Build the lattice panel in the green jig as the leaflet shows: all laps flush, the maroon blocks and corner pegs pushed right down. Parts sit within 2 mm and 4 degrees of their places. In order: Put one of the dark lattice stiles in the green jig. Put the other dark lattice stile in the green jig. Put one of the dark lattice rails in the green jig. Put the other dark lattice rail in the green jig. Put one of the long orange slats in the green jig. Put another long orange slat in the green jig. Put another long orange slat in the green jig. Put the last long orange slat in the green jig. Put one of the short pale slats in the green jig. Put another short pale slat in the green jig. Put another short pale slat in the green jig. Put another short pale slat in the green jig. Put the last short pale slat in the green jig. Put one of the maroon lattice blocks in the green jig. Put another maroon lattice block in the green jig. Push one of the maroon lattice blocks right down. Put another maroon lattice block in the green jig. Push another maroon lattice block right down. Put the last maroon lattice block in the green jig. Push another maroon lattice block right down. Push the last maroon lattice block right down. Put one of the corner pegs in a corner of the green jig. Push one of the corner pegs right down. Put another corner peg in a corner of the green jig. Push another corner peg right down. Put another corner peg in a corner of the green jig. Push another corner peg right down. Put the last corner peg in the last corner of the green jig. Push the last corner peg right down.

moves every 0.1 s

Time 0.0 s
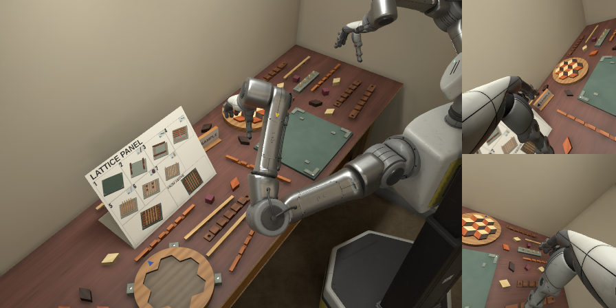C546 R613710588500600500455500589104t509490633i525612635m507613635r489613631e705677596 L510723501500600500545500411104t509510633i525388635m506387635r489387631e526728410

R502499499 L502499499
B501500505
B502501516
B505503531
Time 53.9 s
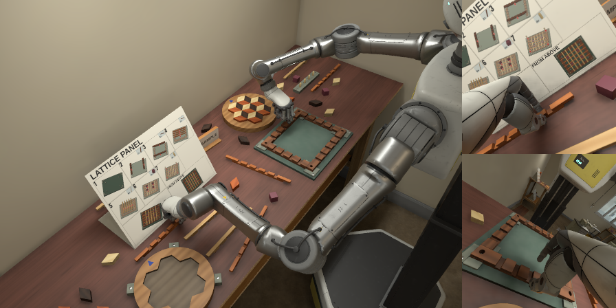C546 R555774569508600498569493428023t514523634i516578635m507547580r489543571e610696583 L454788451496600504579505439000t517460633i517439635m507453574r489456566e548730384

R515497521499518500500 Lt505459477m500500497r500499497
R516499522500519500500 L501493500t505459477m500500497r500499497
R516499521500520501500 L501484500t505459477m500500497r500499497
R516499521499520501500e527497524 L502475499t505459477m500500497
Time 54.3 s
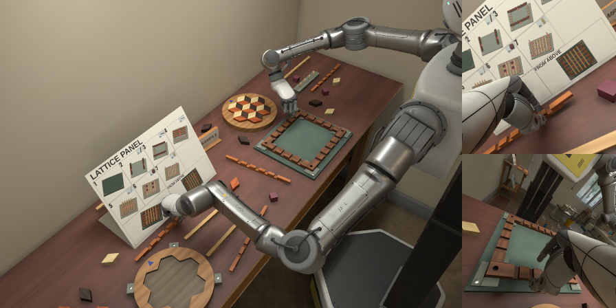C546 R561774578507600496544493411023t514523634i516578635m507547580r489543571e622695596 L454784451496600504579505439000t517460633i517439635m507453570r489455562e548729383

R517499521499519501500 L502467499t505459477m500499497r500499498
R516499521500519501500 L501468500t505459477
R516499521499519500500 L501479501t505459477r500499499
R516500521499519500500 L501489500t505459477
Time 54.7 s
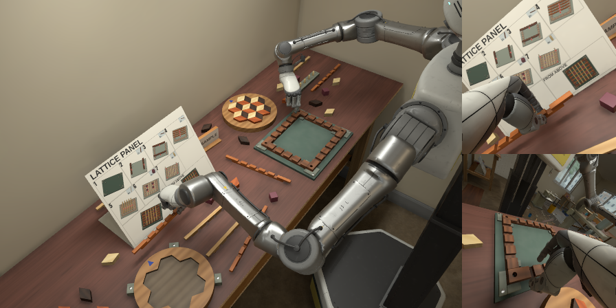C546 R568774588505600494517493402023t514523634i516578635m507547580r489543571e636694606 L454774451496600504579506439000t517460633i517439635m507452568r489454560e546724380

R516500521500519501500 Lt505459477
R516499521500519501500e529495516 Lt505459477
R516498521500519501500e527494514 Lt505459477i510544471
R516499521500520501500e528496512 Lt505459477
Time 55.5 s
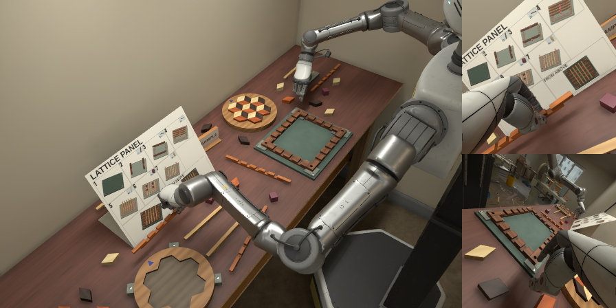C546 R580774606500600493459494409023t514523634i516578635m507547580r489543571e663690618 L454773451496600504579505439000t517460633i517439635m507452568r489454560e546723380

R516499521500519501500 Lt505459477
R516499521500519501500e525492506 Lt505459477
R516499521500520501500 Lt505460477
R515499520500519500500 Lt505460477
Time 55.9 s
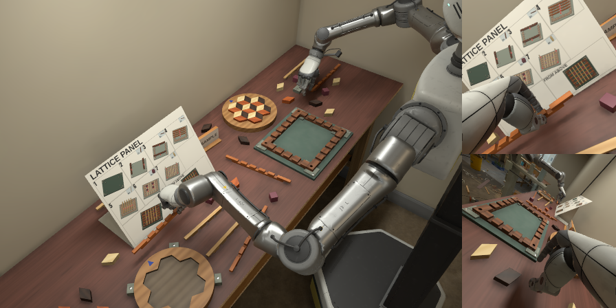C546 R586774615498600493434493425023t514523634i516578635m507547580r489543571e675686621 L454773451496600504579505439000t517460633i517439635m507452568r489454560e546724380

R515499520501519500500 Lt504460477
R516500520501519500500 Lt504460478
R516500520500519501500 Lt504460478
R515499521500519501500e518489500 Lt504460478
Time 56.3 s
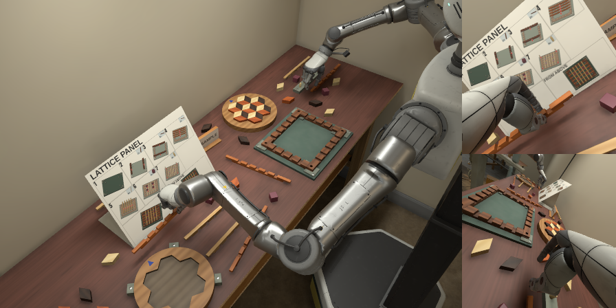C546 R592774625496600495415494447023t514523634i516578635m507547580r489543571e686683622 L454773451496600504579505439000t517459633i517438635m507452568r489454560e546724380

R515499520501519500500 Lt504460478
R515499520501519500500 L501499500t504460478
R515500520501519501500 Lt504460478
R515499520501519501500 Lt504460478
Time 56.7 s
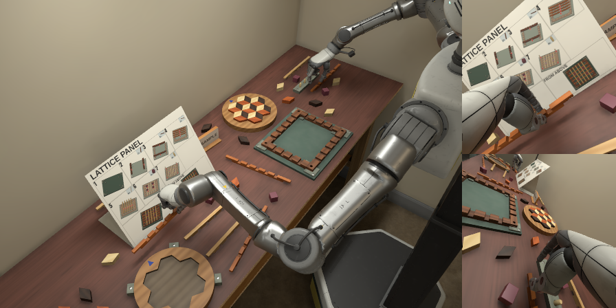C546 R599774634495600497404494474023t514523634i516578635m507547580r489543571e693677622 L454773451496600504579505439000t517459633i517438635m507452568r489454560e546723380

R515499520501519500500e502481500 Lt504460478e499501501
R513499518501517500500e496479500 Lt504460478
R509499513501513500500 Lt504460478
R508500510500510500500 Lt504460478
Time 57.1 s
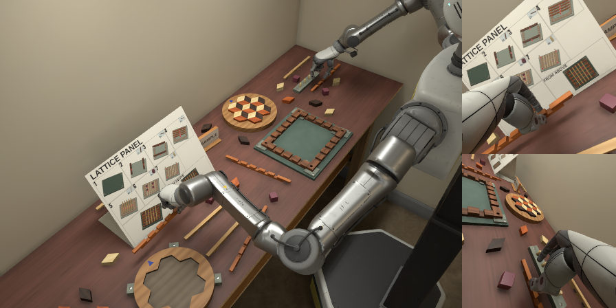C546 R603774641494600498400494497023t514523634i516578635m507547580r489543571e693668621 L454773451496600504579505439000t517459633i517438635m507452568r489454560e546724380

R506501507500509500500 Lt504460478
R508501509500510500500 Lt504460478i510545470
R511497516501514499500 Lt504460478
R513498518501516499500 Lt504460478
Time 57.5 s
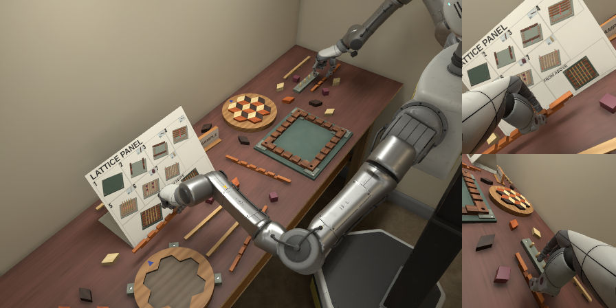C546 R607774647494600499401494516023t514523634i516578635m507547580r489543571e680655620 L454773451496600504579505439000t517459633i517438635m507452568r489454560e546724380

R508498512 Lt504460478
R504500503501502499500 Lt504460478
Lt503460478
Lt503460478
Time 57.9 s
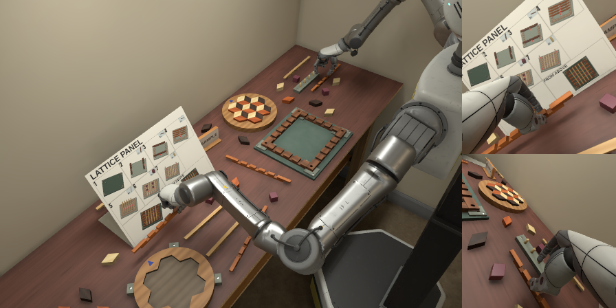C546 R608774649494600500402494520023t514523634i516578635m507547580r489543571e675651619 L454773451496600504579505439000t517459633i517438635m507452568r489454560e546724380

R503500502500503499500e497500500 Lt503460478
R509500511500511499500e490498499 Lt503461478
R514500517500517500500e488496498 Lt503461478
R515499520501519500500e489497498 Lt503461478
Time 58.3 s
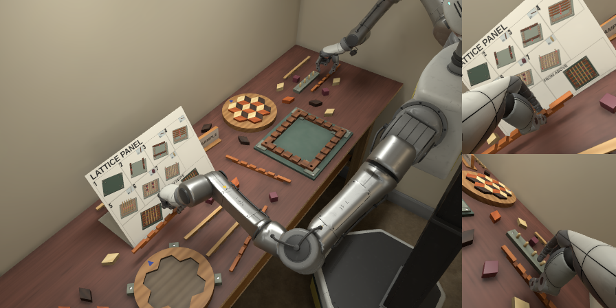C546 R612774654494600501408494538023t514523634i516578635m507547580r489543571e672650619 L454773451496600504579505439000t517459633i517439635m507452568r489454560e546724380

R514500520501519499500e492500499 Lt503460478
R513503518500517499500e492504500 Lt503460478
R512507516500514500500 Lt503461478
R509511512500510500500 Lt503461478
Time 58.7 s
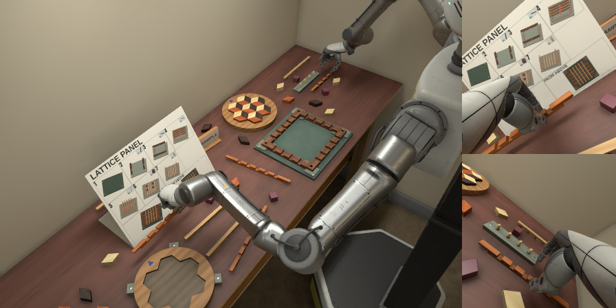C546 R617777662495600502419494558023t514523634i516578635m507547580r489543571e671651619 L454773451496600504579505439000t517459633i517439635m507452568r489454560e546724380

R505511507500506500500 Lt503461478
Lt503461478
R501500500 Lt503461478
Lt503461478
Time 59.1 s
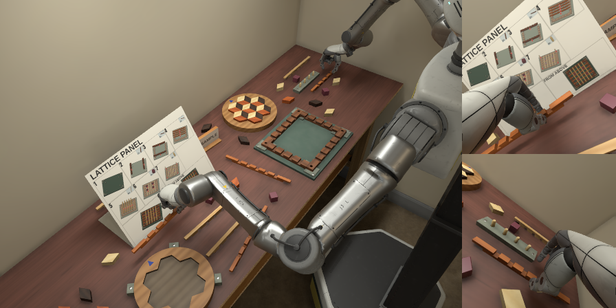C546 R618779663495600503421494561023t514523634i516578635m507547580r489543571e669653619 L454773451496600504579505439000t517459633i517439635m507452568r489454560e546724380

Lt503461478
Lt503461478
Lt503461478
L505497503t503461479
L510494508t503461479
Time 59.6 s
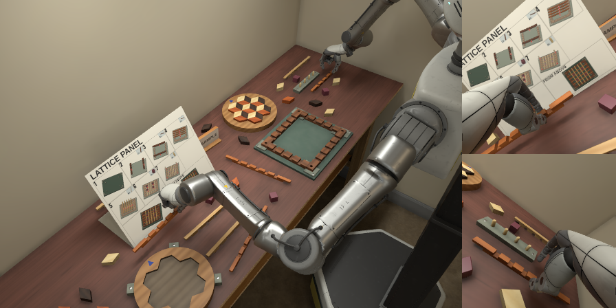C546 R618779663495600503421494561023t514523634i516578635m507547580r489543571e669653619 L455773452496600504579505439000t517459633i517439635m507452568r489454560e546724380

L519494517500500501500t503461479
L527496527t503461478
L534498533t503461478
L538499536t503461478
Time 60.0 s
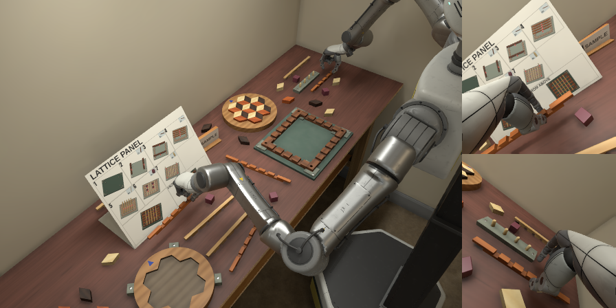C546 R618779663495600503421494561023t514523634i516578635m507547580r489543571e669653619 L467771465495600504579506439000t517459633i517439635m507452568r489454560e549728381

L540500538499501501500t503461479
L539499538t502461479
L538499538500500500500t502461478
L539499538t502461478
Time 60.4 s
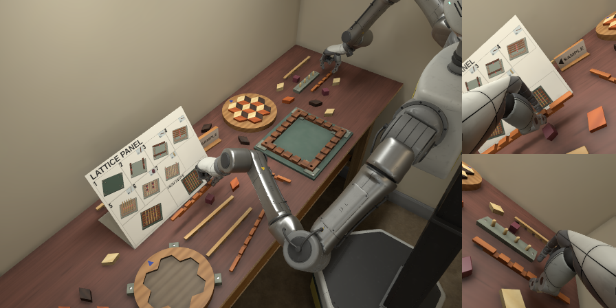C546 R618779663495600503421494561023t514523634i516578635m507547580r489543571e669653619 L484771481494600503579507439000t517459633i517439635m507452568r489454560e552737388

L539499538500500500500t502461478
L539499538t502461478i510545469
L539499538t502461478
L539499538500500501500t502461479
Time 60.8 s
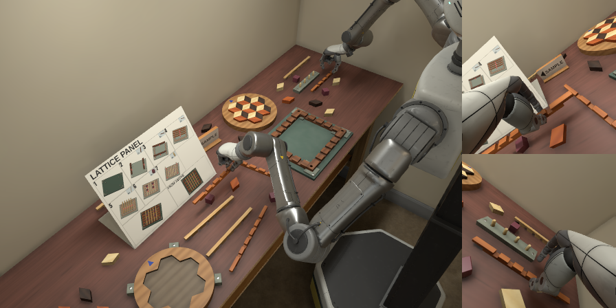C546 R618779663495600503421494561023t514523634i516578635m507547580r489543571e669653619 L501771499493600503579507439000t517459633i518439635m507452568r489454560e554746400

R501499499 L538500538t502461479
L538500538t502461479
L539500537500501500500t502461479
L539499537t502461479
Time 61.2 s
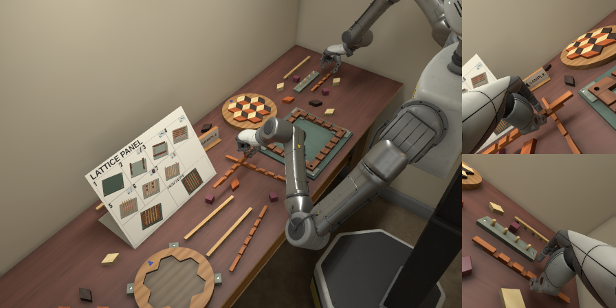C546 R618779663495600503421494561023t514523634i516578635m507547580r489543571e669653619 L518772515492600503579508439000t517459633i518439635m507452568r489454560e557754415

L539499537t502461479e507511539
L538499537500500501500t502461479e507509540
L538500537t502461479e510509541
L539500537t502461479e512507542
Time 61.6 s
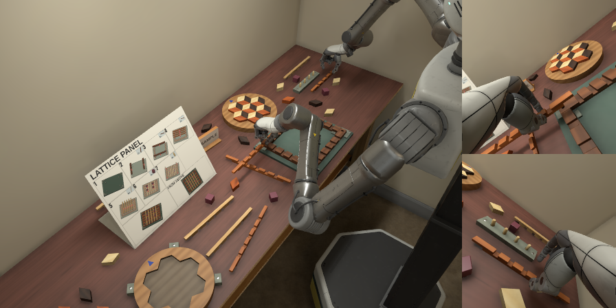C546 R618779663495600503421494561023t514523634i516578635m507547580r489543571e669653619 L535772532491600503579509439000t517459633i518438635m507452568r489454560e562758432

L539499537t502461479e513505542
L538499537t502461479e515503542
L538499537500501501500t502461479e516501542
L538500537t502461479e517500541
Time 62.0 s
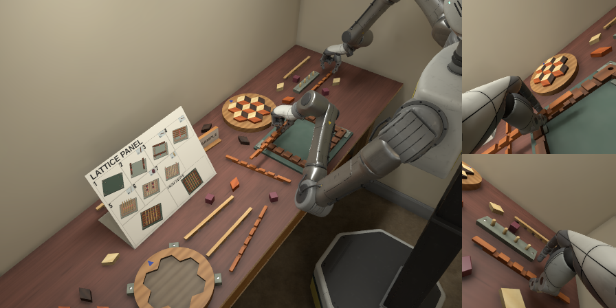C546 R618779663495600503421494561023t514523634i516578635m507547580r489543571e669653619 L551772549490599502578509438000t517459633i518439635m507452568r489454560e568760450

L538500537t502461479e518498540
L538499537t502461479e519496540
L536500534t502461479e519495536
L533503530500500501500t502461479e518494531
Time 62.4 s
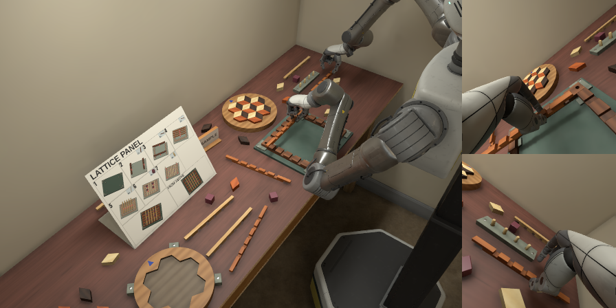C546 R618779663495600503421494561023t514523634i516578635m507547580r489543571e669653619 L568772566490599502578509438000t517459633i518439635m507452568r489454560e577759467

L524509522t502461479e515496521
L515515514501500500500t502461479e510499510
L508517506t502461479
L502513500t501461479
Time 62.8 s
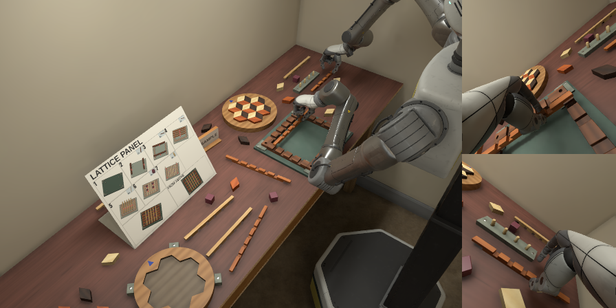C546 R618779663495600503421494561023t514523634i516578635m507547580r489543571e669653619 L573779571489599502578510439000t517459633i518439635m507452568r489454560e582758472

L500507498t501461479
Lt501461479
Lt501461479
Lt501461479
Lt501461479i510546469
Lt501461479
Lt501461479
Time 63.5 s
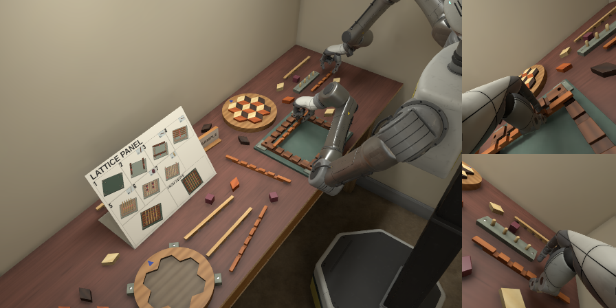C546 R618779663495600503421494561023t514523634i516578635m507547580r489543571e669653619 L573780571489599502578510438000t517459633i518438635m507452568r489454560e582759471

L499499498t501461479
Lt501461479
L500499499t501461479
Lt501461479
Lt501461479
Lt501462479
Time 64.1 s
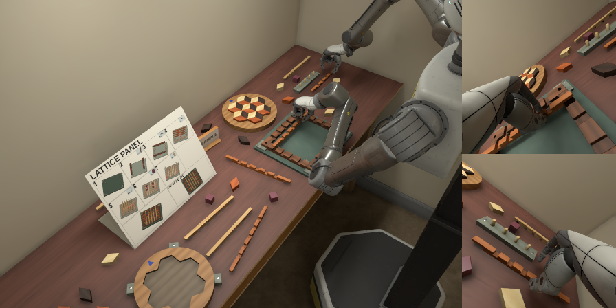C546 R618779663495600503421494561023t514523634i516578635m507547580r489543571e669653619 L573780571489599502578510438000t517459633i518438635m507452568r489454560e582759471

L501501498t501462479
L501503497500499500500t501462479
L500504497t501461479
L500504499t501461479
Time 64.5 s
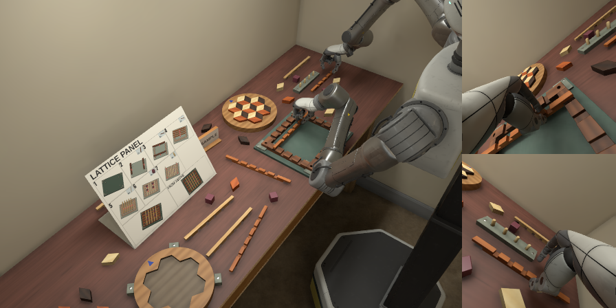C546 R618779663495600503421494561023t514523634i516578635m507547580r489543571e669653619 L573782571489599502579510439000t517459633i518438635m507452568r489454560e583759471

L500504499t501462479
L500503499t501462479
L500503498t501462479
L500504498t501462479
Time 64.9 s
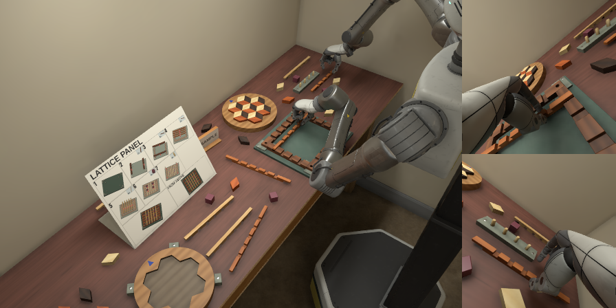C546 R618779663495600503421494561023t514523634i516578635m507547580r489543571e669653619 L573784571489599502579510439000t517459633i518439635m507452568r489454560e583760470

L500504499t501462479
L500503499t501462479
L501502499t501462479
L500502499t501462479
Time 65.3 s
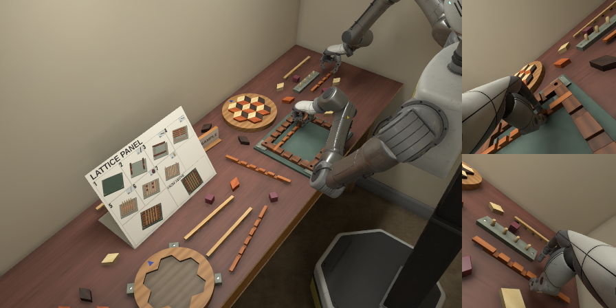C546 R618779663495600503421494561023t514523634i516578635m507547580r489543571e669653619 L573786571489599502579510439000t517459633i518439635m507452568r489454560e583760470

Lt501462479
L500500498t500462479
Lt500462479
Lt500462479
Lt499476490i505531485
L500499499t500496499i501506499
Lt500501500i500499500
hold
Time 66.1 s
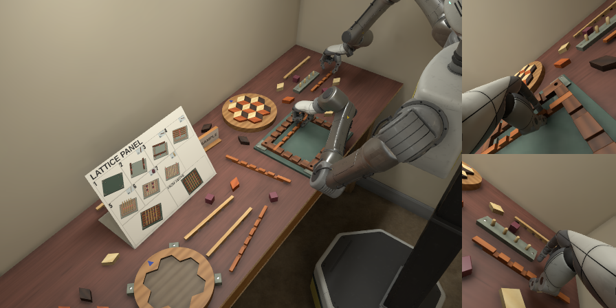C546 R618779663495600503421494561023t514523634i516578635m507547580r489543571e669653619 L573785571489599502579510439001t517461634i518437636m507452568r489454560e583760470

L500500498t500500499i499499499
hold
L500498499t499503500i499497500
L500495499t499507501i499493500m500500502r500502504
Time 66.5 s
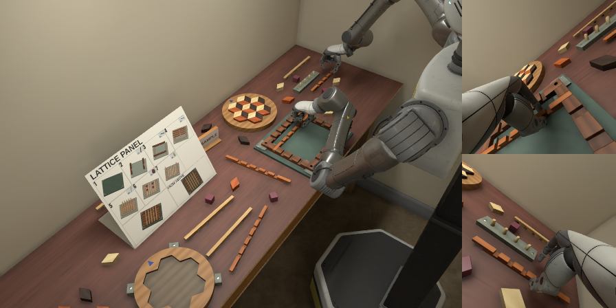C546 R618779663495600503421494561023t514523634i516578635m507547580r489543571e669653619 L573785571489599502579510439004t516463633i517434635m507452568r489454560e583760470

L500492499t499507501m500501508r500501506
L501488499t499504501i499497500m500501506r500501507
L501482499m500503506r500501506
L500472498i500501500m500501504r500501505e494493510
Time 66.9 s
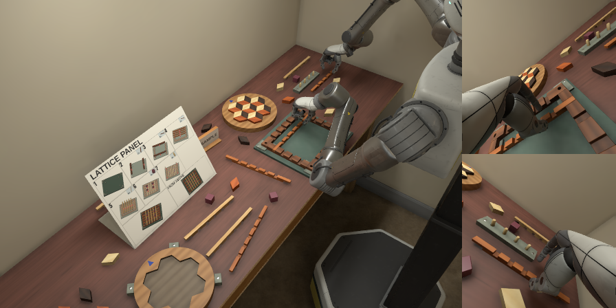C546 R618779663495600503421494561023t514523634i516578635m507547580r489543571e669653619 L573779571489599502579510439011t515469634i516429636m507454576r489456569e583759471

L500467498i500501500e493491512
L500471499e493491512
L501481499m499499502e491492510
L500491499
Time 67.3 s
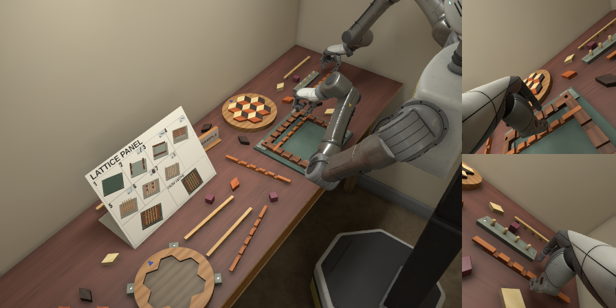C546 R618779663495600503421494561023t514523634i516578635m507547580r489543571e669653619 L573769571489599502579510439011t515469634i516430636m507454578r489456571e580756475

Lm500499502
hold
hold
hold
R497498497499499501500
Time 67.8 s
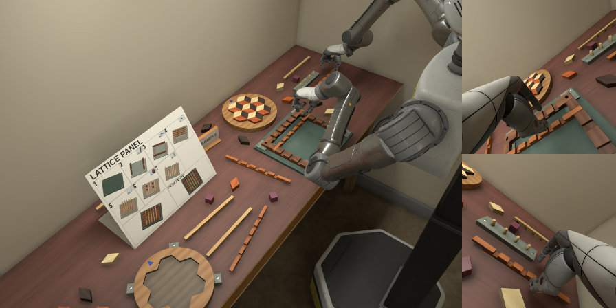C546 R618779663495600502421494561023t514523634i516578635m507547580r489543571e669653619 L573769571489599502579510439011t515469634i516430636m507453580r489456571e579756475

R493496495497498502500
R488494492496497502500e500501500
R482491489494495503500e498501500
R478489487492494503500e504503501
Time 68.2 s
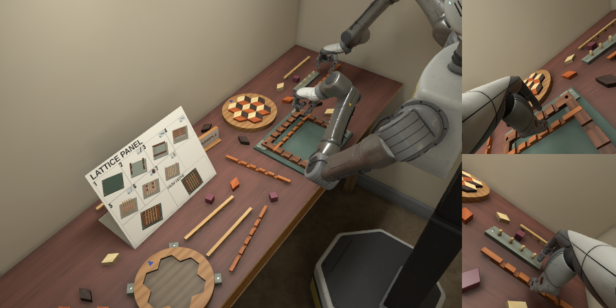C546 R611777659491599494417496556023t514523634i516578635m507547580r489543571e669653619 L573769571489599502579510439011t515469634i516430636m507453580r489456571e579756475

R477486486491494503500e509504502
R478483486492494502500e510503502
R478480487493494500500
R479478490494495498500e514505503
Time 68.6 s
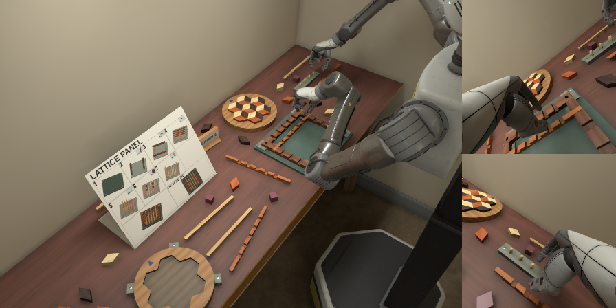C546 R601769654492598481413502549023t514523634i516578635m507547580r489543571e672652619 L573769571489599502579510439011t515469634i516430636m507453580r489456571e579756476

R480475495496497497500e515506503
R482473499499499497500e514505502
R485471504502501496500e513505502
R486469508505503497500e513505502
